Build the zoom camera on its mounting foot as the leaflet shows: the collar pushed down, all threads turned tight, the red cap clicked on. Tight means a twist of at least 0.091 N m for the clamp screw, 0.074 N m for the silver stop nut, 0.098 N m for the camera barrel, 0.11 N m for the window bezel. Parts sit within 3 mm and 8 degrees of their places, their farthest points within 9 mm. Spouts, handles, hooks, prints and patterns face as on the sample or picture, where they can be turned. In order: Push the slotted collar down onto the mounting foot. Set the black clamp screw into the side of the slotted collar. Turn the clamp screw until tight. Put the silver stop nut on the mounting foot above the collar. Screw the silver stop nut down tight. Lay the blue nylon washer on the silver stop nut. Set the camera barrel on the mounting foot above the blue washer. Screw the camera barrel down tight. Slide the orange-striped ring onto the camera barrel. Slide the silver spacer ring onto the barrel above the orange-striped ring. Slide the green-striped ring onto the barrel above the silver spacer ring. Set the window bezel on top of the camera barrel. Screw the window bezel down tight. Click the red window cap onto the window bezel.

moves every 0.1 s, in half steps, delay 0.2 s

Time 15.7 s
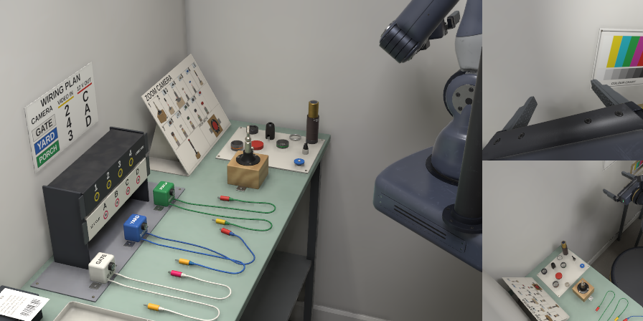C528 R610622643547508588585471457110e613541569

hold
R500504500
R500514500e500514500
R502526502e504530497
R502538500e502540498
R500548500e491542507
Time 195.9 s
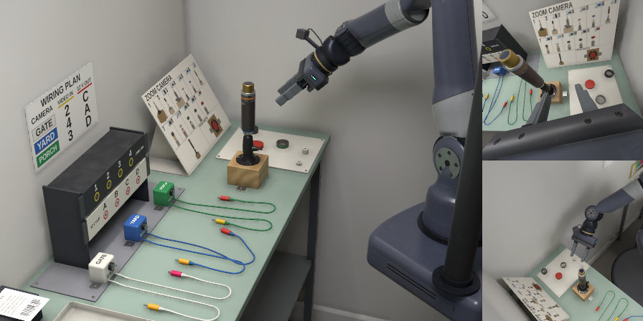C528 R527681658429570508514502599051e599585599

R529576560
R527576558
R521574555500502498500
R514568546
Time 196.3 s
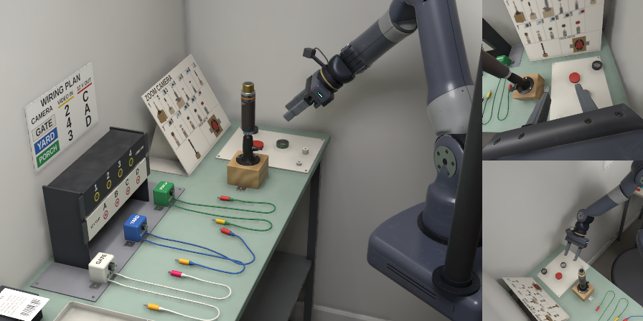C528 R533698671429570508514502599051e596595617

R502554531
R494536513
R494516503
hold
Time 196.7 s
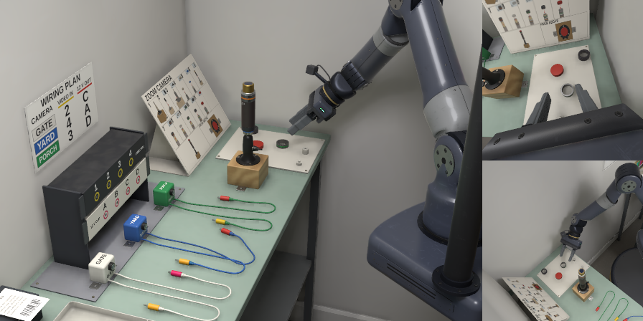C528 R534712680429570509514502599051e594604627

hold
hold
hold
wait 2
R494510501
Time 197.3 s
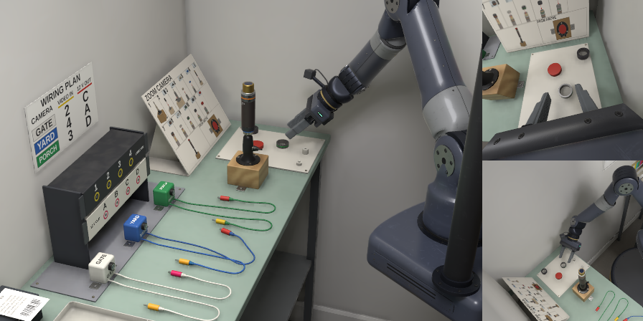C528 R534713680430570509515502599051e594605627

R486524502
R481534504
R479534503
R483528504
R490520503
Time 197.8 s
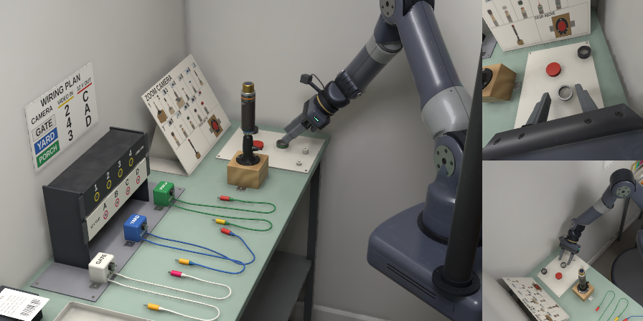C528 R530719681430570509515502599051e590610630

R496510501
hold
R500498498
hold
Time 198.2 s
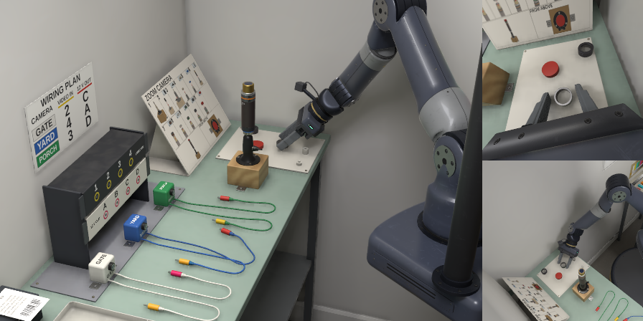C528 R528723682430570509515502599051e589612632

hold
hold
R502498498500500500479
hold
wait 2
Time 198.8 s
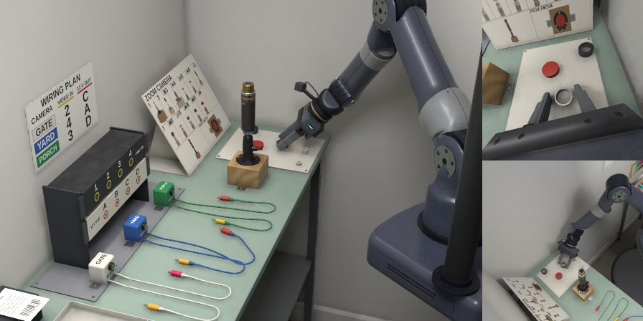C528 R528723682430570509515502599034e589612632

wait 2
R500498500500500502496
hold
R502500498500500500500
hold
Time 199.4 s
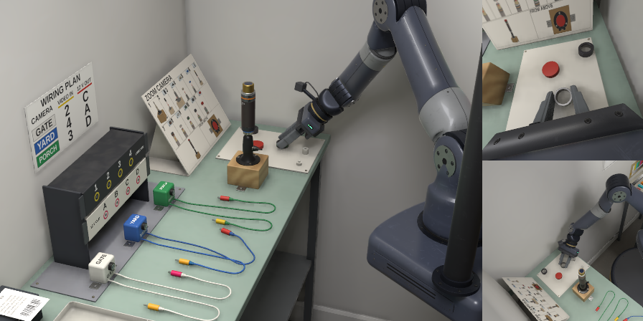C528 R528723682429570509515502599033e589612632

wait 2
R500480498
R500458498
R499432494
R496414487
